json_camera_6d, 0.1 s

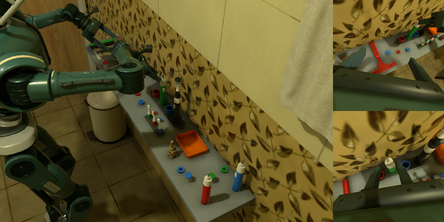R -42 -151 1402, 66 40 64, 30 64 -71, 42. L -262 -316 1506, 76 54 36, -13 67 -73, 110. Camera 1003, 0 -74 -67
{"right": {"position": [-0.042, -0.151, 1.402], "rotation": [0.693, -0.653, -0.305, 0.297, 0.644, -0.705], "gripper": 0.042}, "left": {"position": [-0.262, -0.316, 1.506], "rotation": [0.637, -0.506, -0.581, -0.133, 0.670, -0.730], "gripper": 0.110}}

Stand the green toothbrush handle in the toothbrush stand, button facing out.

{"right": {"position": [-0.039, -0.148, 1.398], "rotation": [0.646, -0.726, -0.238, 0.443, 0.610, -0.657], "gripper": 0.042}, "left": {"position": [-0.262, -0.316, 1.506], "rotation": [0.637, -0.506, -0.581, -0.133, 0.671, -0.730], "gripper": 0.110}}
